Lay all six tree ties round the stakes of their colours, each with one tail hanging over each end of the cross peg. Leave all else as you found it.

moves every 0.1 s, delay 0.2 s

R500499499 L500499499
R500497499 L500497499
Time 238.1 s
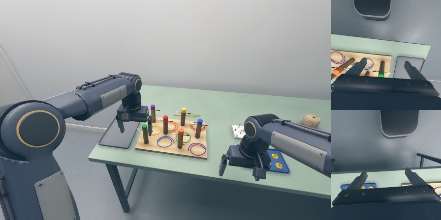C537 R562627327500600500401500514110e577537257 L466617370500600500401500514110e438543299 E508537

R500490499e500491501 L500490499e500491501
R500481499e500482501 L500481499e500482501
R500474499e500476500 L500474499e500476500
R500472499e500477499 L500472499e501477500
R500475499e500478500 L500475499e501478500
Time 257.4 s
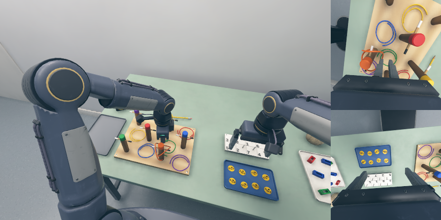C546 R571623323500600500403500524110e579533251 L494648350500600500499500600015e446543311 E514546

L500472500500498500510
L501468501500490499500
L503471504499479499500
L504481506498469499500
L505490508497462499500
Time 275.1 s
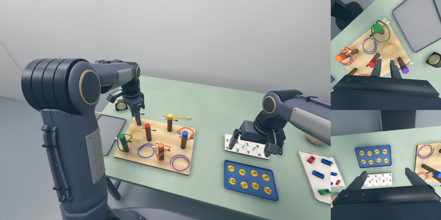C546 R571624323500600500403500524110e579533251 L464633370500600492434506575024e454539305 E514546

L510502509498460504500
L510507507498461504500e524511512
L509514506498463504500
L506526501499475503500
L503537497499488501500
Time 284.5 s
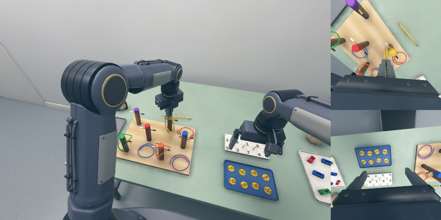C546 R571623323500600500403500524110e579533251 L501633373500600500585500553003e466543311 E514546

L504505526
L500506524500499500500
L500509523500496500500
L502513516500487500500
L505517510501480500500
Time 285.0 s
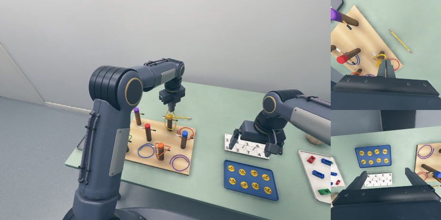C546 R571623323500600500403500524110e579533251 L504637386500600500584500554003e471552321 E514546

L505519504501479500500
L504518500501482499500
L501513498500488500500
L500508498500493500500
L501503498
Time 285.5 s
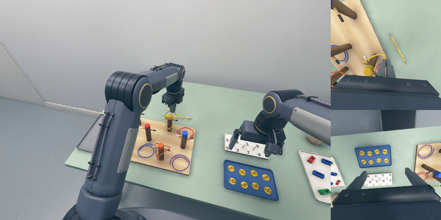C546 R571623322500600500403500524110e579533251 L506646392500600500565500576003e475558325 E514546

hold
hold
L499499499
L499499499500500500511
hold
hold
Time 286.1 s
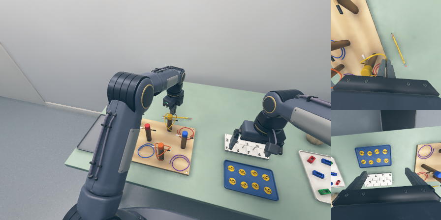C546 R571623323500600500403500524110e579533251 L507648391500600500561500580003e476559325 E514546

hold
hold
hold
hold
hold
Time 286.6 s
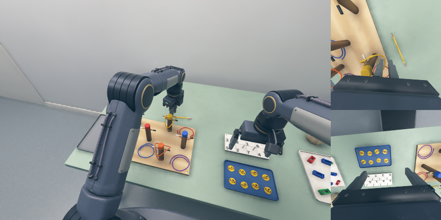C546 R571623323500600500403500524110e579533251 L507648391500600500561500580014e476559325 E514546

hold
hold
hold
hold
hold
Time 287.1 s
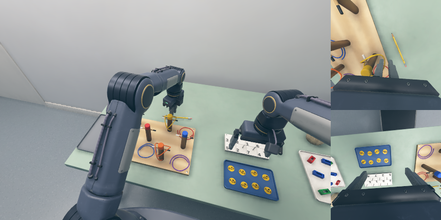C546 R571623323500600500403500524110e579533251 L507648391500600500561500580014e476559325 E514546

hold
hold
L499497499
L499492499
L500481500
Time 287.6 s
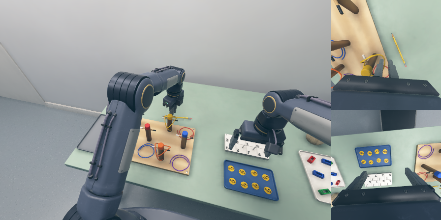C546 R571623323500600500403500524110e579533251 L507648391500600500561500580014e476559325 E514546

L501471499500500500505
L506467496500501500500e502492491
L513469493500503500500e506493491
L525480487500506500500e511496492
L535490483500508500500e516500493
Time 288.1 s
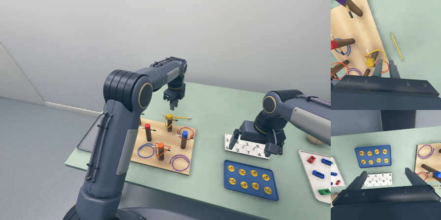C546 R571623322500600500403500524110e579533251 L508637390500600500561500579019e476556323 E514546

L542498479500509500500
L542502479500508500500
L534510483500507500500
L523522488500505500500
L511534494
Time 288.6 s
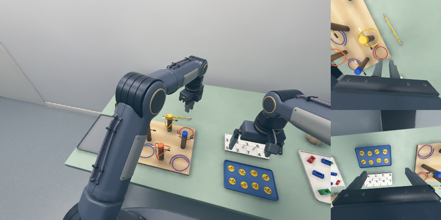C546 R571623323500600500403500524110e579533251 L527634382500600500572500570019e483556319 E514546

L503542497500501499500
L499545499
L498545499
L499541499
L499534500
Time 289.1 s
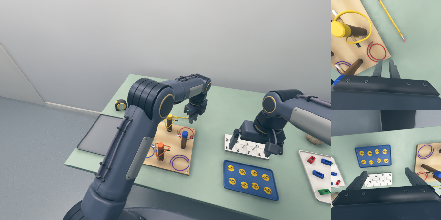C546 R571623323500600500403500524110e579533251 L532653380500600500574500567019e489561322 E514546

L500526499e508513505
L499518499
L499510499
L499505500
L500502500
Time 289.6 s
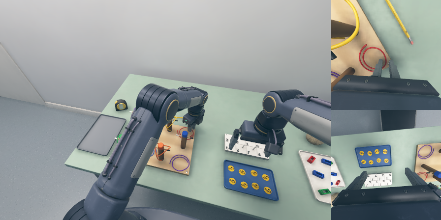C546 R571623322500600500403500524110e579533251 L532668380500600500574500567019e492569325 E514546

hold
hold
L499500499
L499499499500500500481
hold
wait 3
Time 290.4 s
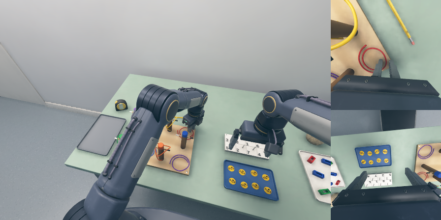C546 R571624323500600500403500524110e579533251 L532669380500600500574500567019e492569325 E514546

hold
hold
L499496500
L499491500
L500479499
L499468498
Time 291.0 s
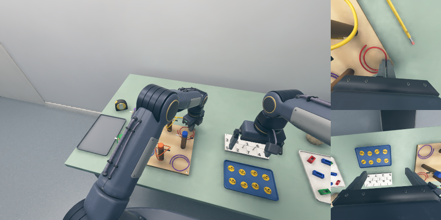C546 R571623323500600500403500524110e579533251 L532669380500600500574500567003e492569325 E514546

L493460494
L487456490
L485452488
L486447489
L491445493e488479483
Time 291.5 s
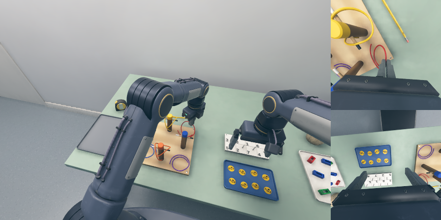C546 R571624322500600500403500524110e579533251 L529653378500600500574500567003e487560321 E514546

L495443497e493485486
L499441499
L499444499
L497449498500498500500
L492455496500494500500
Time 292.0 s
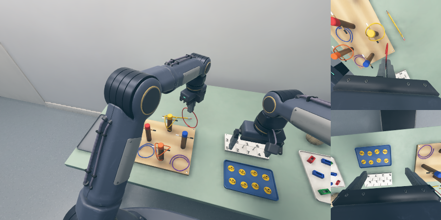C546 R571624323500600500403500524110e579533251 L525624375500600500574500567003e480549312 E514546

L481471491500486500500
L470483486500478500500
L462493482500472500500
L459497480500469500500
L456500479499466500500
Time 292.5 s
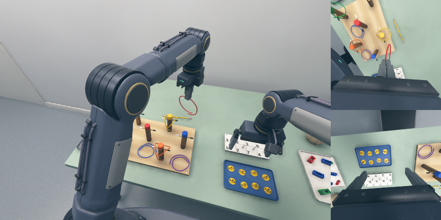C546 R571624323500600500403500524110e579533251 L518605372500600500560500580003e474542306 E514546

L457500479499466500500e476485474
L457499479500467501500
L456499478500466501500
L456499479500466500500
L457499480500467500500
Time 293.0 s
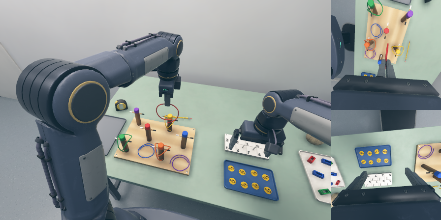C546 R571624323500600500403500524110e579533251 L497604362500600501505499600003e460533293 E514546

L459499481499469500500
L466499483499474500500
L477500489500483501500
L488500494500491501500
L496499497
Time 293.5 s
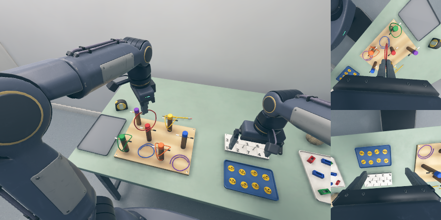C546 R571623323500600500403500524110e579533251 L476604352500600500451500587003e445530282 E514546

L499499498500499500500
hold
hold
hold
hold
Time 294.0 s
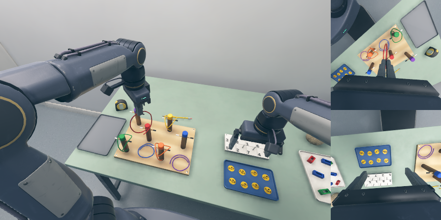C546 R571624323500600500403500524110e579533251 L473604350500600500444500583003e442530280 E514546

hold
hold
hold
hold
hold
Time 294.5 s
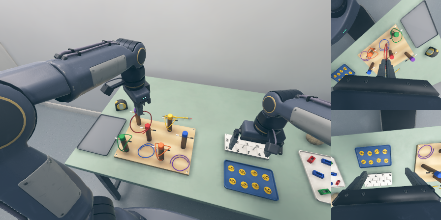C546 R571624323500600500403500524110e579533251 L473604350500600500444500583003e442530280 E514546

hold
hold
hold
hold
hold
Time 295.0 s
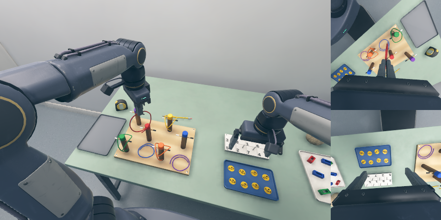C546 R571624323500600500403500524110e579533251 L473604350500600500444500583003e442530280 E514546

hold
hold
hold
hold
hold
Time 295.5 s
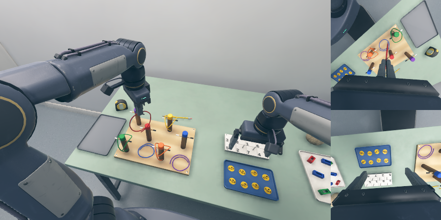C546 R571624323500600500403500524110e579533251 L473604350500600500444500583003e442530280 E514546

hold
hold
hold
hold
hold
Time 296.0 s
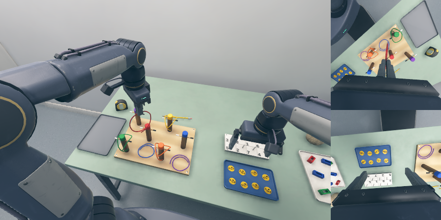C546 R571624323500600500403500524110e579533251 L473604350500600500444500583003e442530280 E514546

L500502499
L500506500500499500500
L500516501
L500527502500498500500
L500536503500497500500
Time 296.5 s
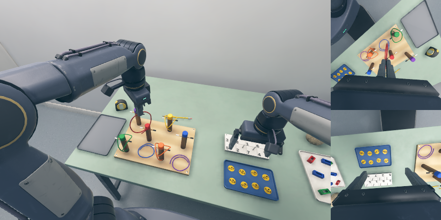C546 R571624323500600500403500524110e579533251 L473606351500600500444500583003e443530280 E514546

L500541504500497500500
L499542505500498500500e520503516
L499539507501498500500e521504518
L499531512
L499523517
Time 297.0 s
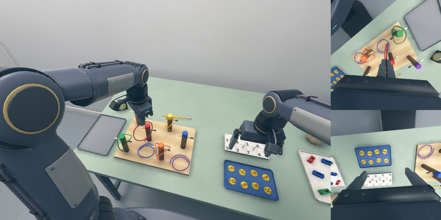C546 R571623323500600500403500524110e579533251 L473624353500600499440500580003e450531287 E514546

L500514521
L502508524
L505505524
L508504523
L511505521
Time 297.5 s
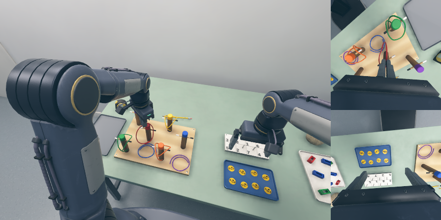C546 R571624323500600500403500524110e579533251 L473635362500600500439500580003e458535297 E514546

L512506520500502499500
L509509516500511500500
L506511513500520500500
L502512509501527500500
L499513506501530499500e497507511
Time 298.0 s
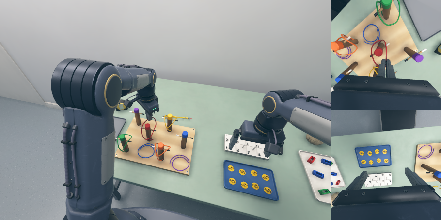C546 R571624323500600500403500524110e579533251 L478639373500600499444500583003e464541307 E514546

L497514502500528500500
L498515500500524500500
L498512499500517500500
L499507499500510500500
hold
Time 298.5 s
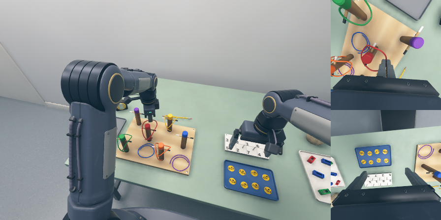C546 R571624323500600500403500524110e579533251 L478646376500600500489500599003e463544313 E514546

hold
L499499499
hold
L499499499500500500511
hold
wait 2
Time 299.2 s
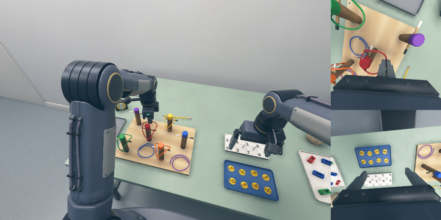C546 R571624323500600500403500524110e579533251 L478648376500600500498500600003e462545314 E514546

hold
hold
hold
hold
hold
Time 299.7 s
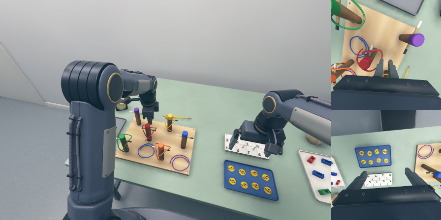C546 R571624323500600500403500524110e579533251 L478648376500600500498500600014e462545314 E514546

hold
hold
hold
hold
hold
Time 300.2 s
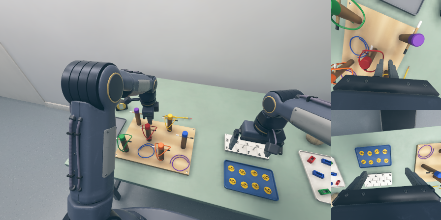C546 R571624323500600500403500524110e579533251 L478648376500600500498500600014e462545314 E514546

hold
hold
hold
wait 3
L500497499
L500492499
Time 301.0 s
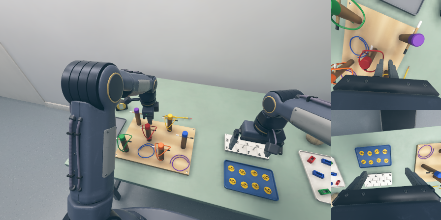C546 R571624323500600500403500524110e579533251 L478648376500600500498500600014e462545314 E514546

L500481499
L499472498501501500506
L498467493501503500500
L496470486500505500500
L493480473500510500500
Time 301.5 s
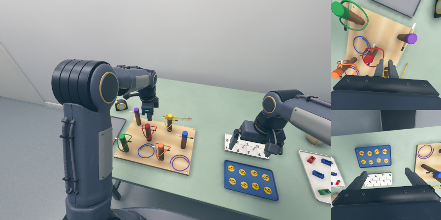C546 R571624323500600500403500524110e579533251 L478640376500600500499500600014e460543311 E514546

L490490461500514500500
L488497452500518500500
L487499449499519500500
L487500449499520500500
L488502453500518500500
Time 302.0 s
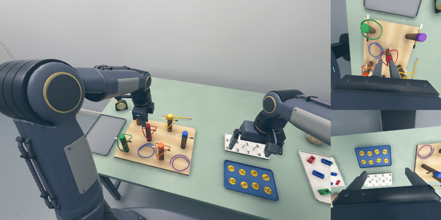C546 R571624323500600500403500524110e579533251 L474633359500600501522499598020e450535297 E514546

L490511465500513500500
L493522475500509500500
L497535487499505500500
L499542495
L500545499e526507531
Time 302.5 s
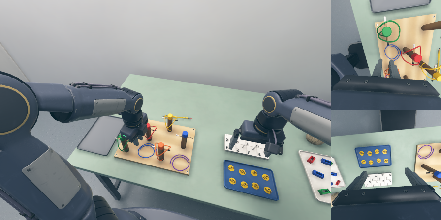C546 R571624323500600500403500524110e579533252 L469640340500600501545499589020e439532285 E514546

L500544499
L500540498
L499533499
L499525499
L500518500
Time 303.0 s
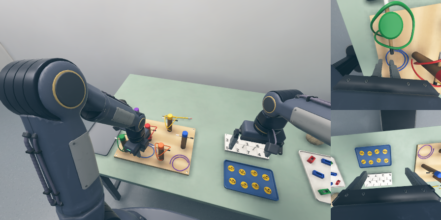C546 R571624323500600500403500524110e579533251 L469662339500600500546500589020e450536300 E514546

L500511500
L500506500
hold
hold
hold
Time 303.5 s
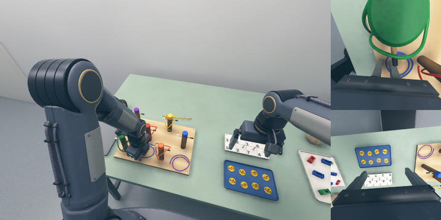C546 R571623323500600500403500524110e579533251 L469669340500600500546500589020e454540308 E514546

hold
L500500499
L500499499500500500480
hold
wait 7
L499497499
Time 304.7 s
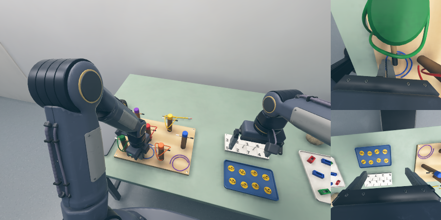C546 R571623323500600500403500524110e579533251 L469669340500600500546500589002e454540308 E514546

L499492499
L500482499
L500470498
L500460494
L500454490
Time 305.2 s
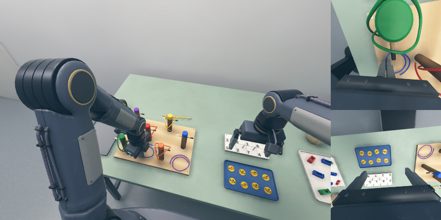C546 R571624323500600500403500524110e579533251 L469664339500600500546500589002e452539305 E514546

L499449487500500500500
L499447488
L500446492
L500445496
L500445499
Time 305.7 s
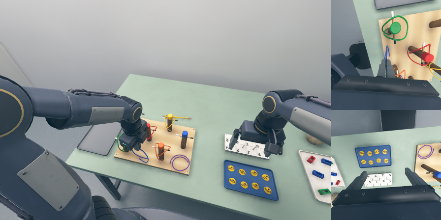C546 R571623323500600500403500524110e579533252 L469639335500600501546499589002e438532284 E514546

L500446500
L502450499500499500500
L506456499500496500500
L516467500499489500500
L528479502499482500500
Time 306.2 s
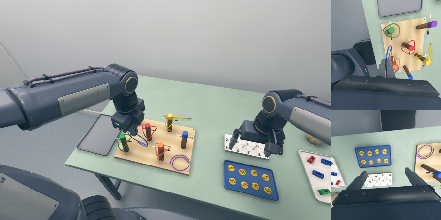C546 R571624323500600500403500524110e579533252 L469612335501600501545499590002e427533272 E514546

L538491503500476500500
L545497503500470500500
L548500503500468500500e534495518
L548500504500468500500e537496516
L548499503501468500500e538498514
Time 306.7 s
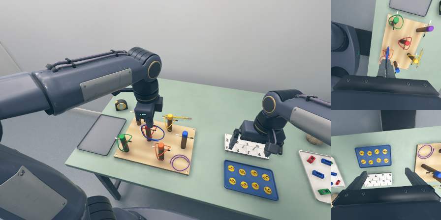C546 R571624323500600500403500524110e579533252 L486604336500600500506500600002e434532277 E514546

L546499503500469499500e537500513
L542500503500472499500
L535500502500476499500
L523500501500484500500
L512499500500491500500
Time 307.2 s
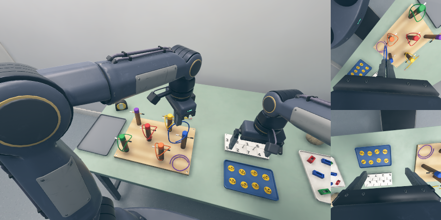C546 R571623323500600500403500524110e579533251 L510604339500600500454500589002e453531285 E514546

hold
hold
hold
hold
hold
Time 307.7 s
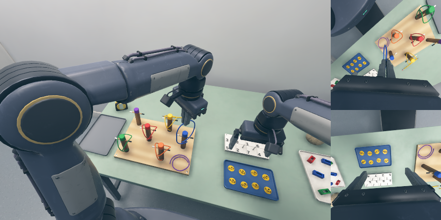C546 R571623323500600500403500524110e579533251 L515604339500600500444500583002e459531286 E514546

hold
hold
hold
hold
hold
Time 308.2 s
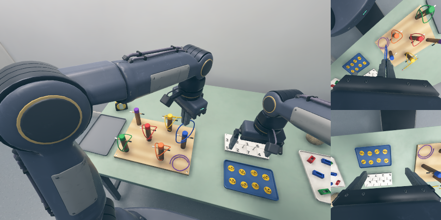C546 R571623323500600500403500524110e579533251 L515604339500600500444500583002e459531286 E514546

hold
hold
hold
hold
hold
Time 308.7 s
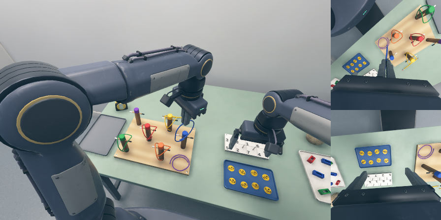C546 R571623323500600500403500524110e579533251 L515604339500600500444500583002e459531286 E514546

hold
hold
hold
hold
hold
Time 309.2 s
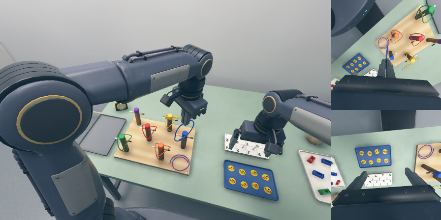C546 R571623323500600500403500524110e579533251 L515604339500600500444500583002e459531286 E514546

hold
hold
hold
hold
hold
